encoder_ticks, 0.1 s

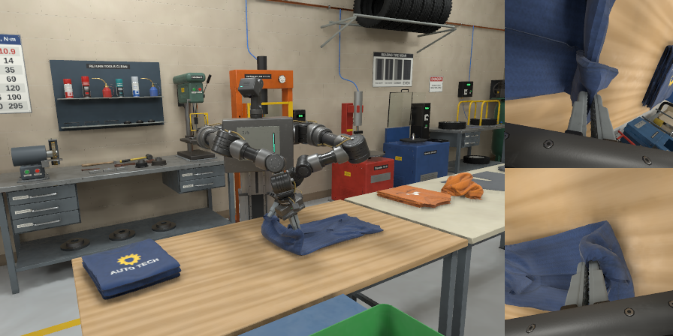R joints 92 -10 -114 61 -53 26 -35, 539 109 109, -14 30 -94, 40 -86 -33, 4. L joints 85 24 -118 136 -32 -45 21, 366 28 108, 26 -56 -78, 33 -71 62, 7. Torso joints 763. Base. Camera 1874 -152 621, -98 7 -19, 7 100 -3
3100,1929,748,2748,1445,2341,1644,4,3020,2327,711,3600,1679,1531,2281,7,763,0,0,2048

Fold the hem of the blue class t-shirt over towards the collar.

3101,1929,756,2752,1447,2339,1649,3,3001,2357,719,3614,1699,1519,2240,5,763,0,0,2048
